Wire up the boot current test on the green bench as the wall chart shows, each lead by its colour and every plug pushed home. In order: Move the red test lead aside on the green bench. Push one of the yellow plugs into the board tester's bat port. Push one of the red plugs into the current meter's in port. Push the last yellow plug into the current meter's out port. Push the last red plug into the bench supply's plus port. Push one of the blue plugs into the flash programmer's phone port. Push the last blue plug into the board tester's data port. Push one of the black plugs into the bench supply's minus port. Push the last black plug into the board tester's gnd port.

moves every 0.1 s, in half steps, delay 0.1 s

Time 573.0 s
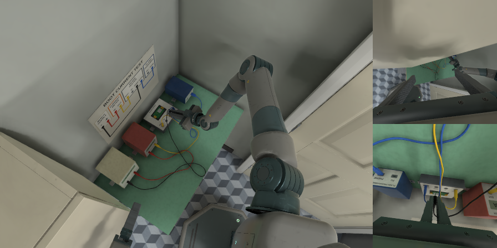C567 R488805394431557544446500416011e572692383 L461711255508576564538438569128e443626134

R498408499
R494426499
R494450499
hold
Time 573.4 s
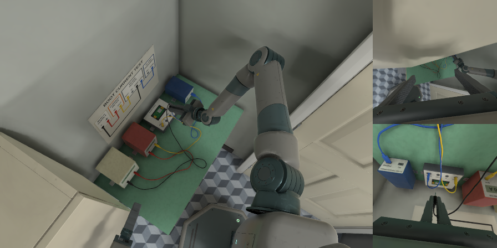C567 R487792394431557544446500416011e578683384 L462711255508576564538438569128e444626134

hold
hold
R501496498
hold
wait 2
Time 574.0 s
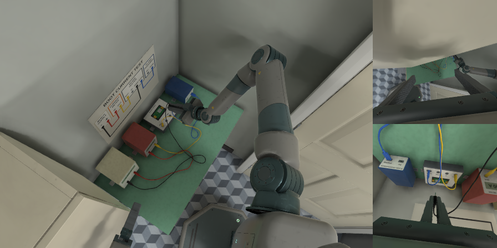C567 R487791395431557544446499416011e578683384 L462711255508576564538438569128e443626134

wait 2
R497498501
R492500503
R479510512
R470528517
R476562515
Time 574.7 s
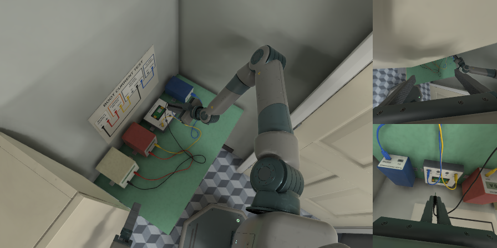C567 R485792395431557544446499416011e577683384 L462711255508576564538438569128e444626134

R489592506
R513592491e457566487
R529570480e472548489
R531540479
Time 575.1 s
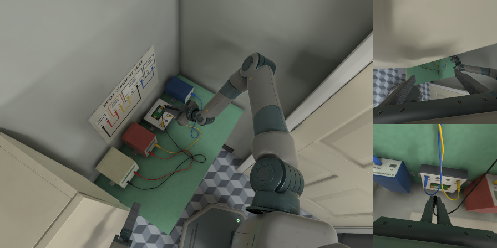C567 R482804397430557544446499416011e571693383 L461711255508576564538438569128e443626134

R525520483
hold
R507502494
hold
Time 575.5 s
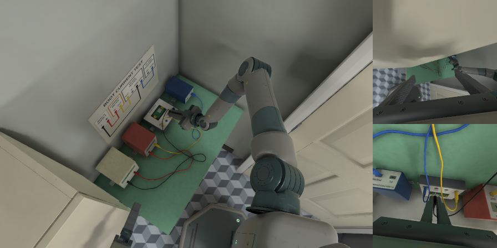C567 R487810395431557544446500416011e570696382 L462711255508576564538438569128e443626134

hold
hold
hold
hold
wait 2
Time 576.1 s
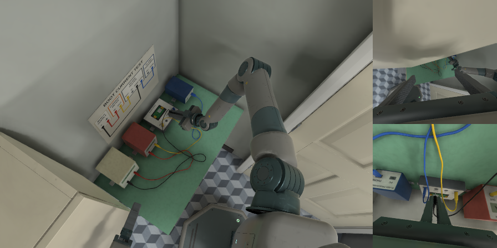C567 R487810394431557544446499416011e569696382 L462711255508576564538438569128e443626134

R502502496
R502506496499500502500
R502510496
R503510499
R501510498
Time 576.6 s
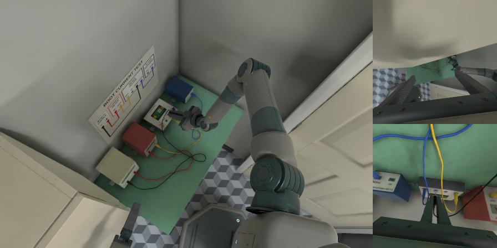C567 R487811394430557544446499416011e569697382 L462711255508576564538438569128e443626134

R501512498
R502518496
R503522497
R503526497
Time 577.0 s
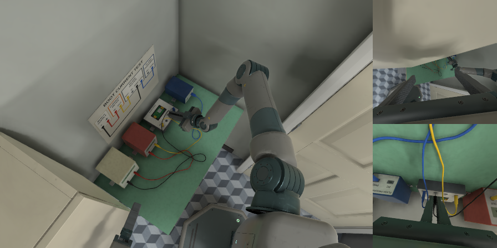C567 R487814394430557544446499416011e568699381 L462711255508576564538438569128e443626134

R503530497
R503530497
R503530497
R503532497
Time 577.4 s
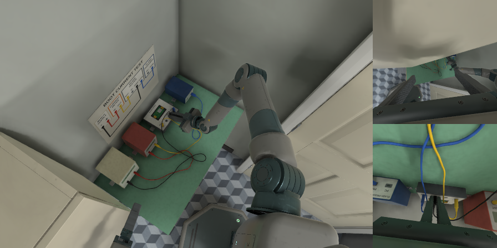C567 R486817394429554545446499416011e567703380 L462710254508576565538438569128e443626134

hold
R503522497
R504512495
R504502495
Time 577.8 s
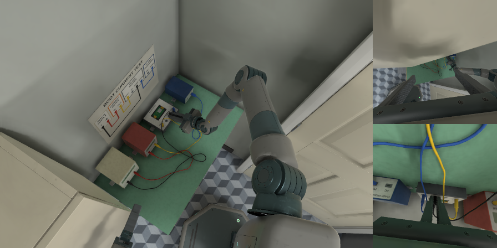C567 R486817395429553546446499416011e567704380 L462711254508576565538438569128e443626135

R504494495
R504492495
hold
hold
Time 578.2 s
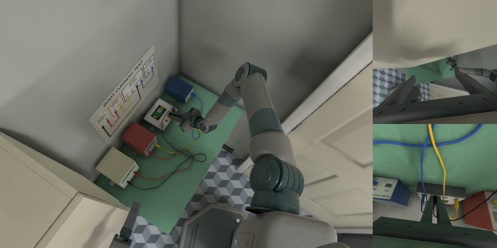C567 R486817395430556544446499416011e567702380 L461711255508576564538438569128e443626134

hold
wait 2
R504496495
R504498495500498500515
hold
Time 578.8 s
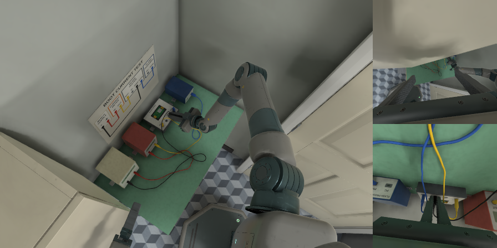C567 R486817395430556544446499416011e568702380 L461711255508576564538438569128e444626134

R504500495
hold
hold
R503494497
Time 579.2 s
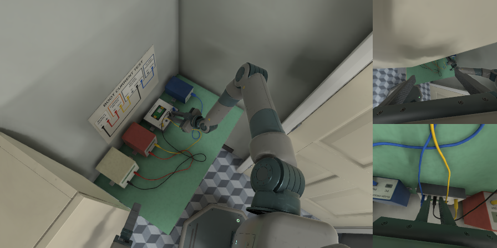C567 R487817394430557543447499415026e568702380 L462711255508576564538438569128e443626134

R510488492
R525472483
R543456473
R561432462
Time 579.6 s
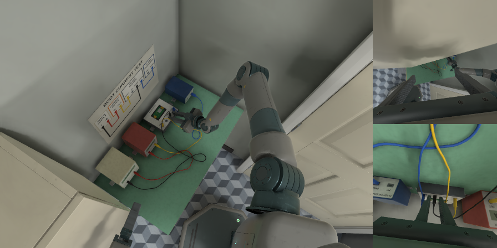C567 R489815393430557544446499416026e569701381 L461711255508576564538438569128e443626134

R574412452500500500525
R578394450
R575386451
R563386458
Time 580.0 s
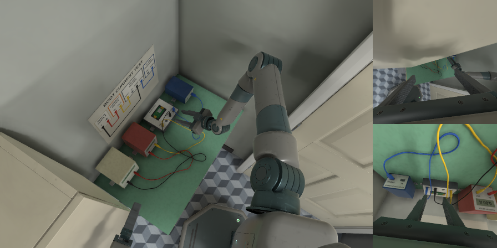C567 R502798385431557544446499416051e580686384 L462711255508576564538438569128e443626134

R551396466
R532422477
R519450487
R508474493
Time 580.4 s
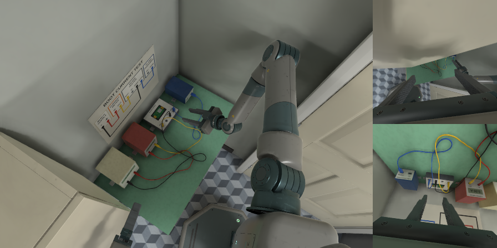C567 R509785381431557544446499416051e586675384 L462711255508576564538438569128e443626134

hold
hold
hold
hold
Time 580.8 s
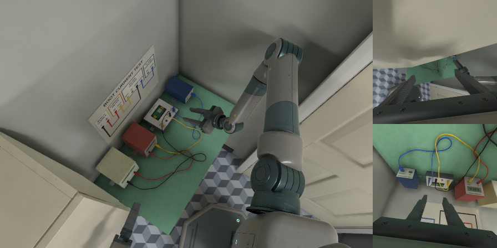C567 R509783380430557543446499416051e588673384 L462711255508576564538438569128e443626134

hold
hold
hold
hold
